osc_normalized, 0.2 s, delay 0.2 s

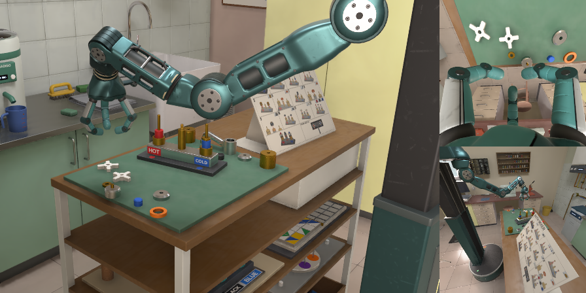R 587 259 158, 0 0 -100, -89 45 0, 34, tips 0 -25 136, 22 13 137, -22 13 137. Base. Camera -417 900 568, 65 -68 -35, -71 -70 4

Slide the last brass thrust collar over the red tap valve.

[0.000, 0.000, 0.000, 0.000, 0.000, 0.000, 0.54, 0.000, 0.000, 0.000, 0.000, 0.000, 0.000, 0.000, 0.000, 0.000, 0.000, 0.000, 0.000]
